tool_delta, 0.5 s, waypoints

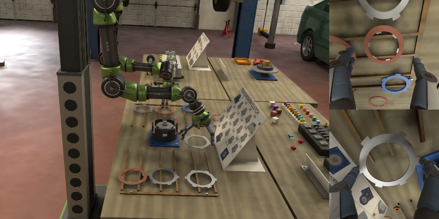R 205 759 1408, 0 100 0, -95 0 31, 126, tips 0 -66 146, 12 80 142, -12 104 128. L 50 758 1882, 0 100 0, 14 0 99, 126, tips 0 75 145, 12 -74 147, -12 -74 146. Base. Camera 1650, 2 40 92, 100 -5 0

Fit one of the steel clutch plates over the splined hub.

R488529457500500507500t500511502i500485505m500500500 L500502500500500500500t500500500i500500500m500500500 B500500500
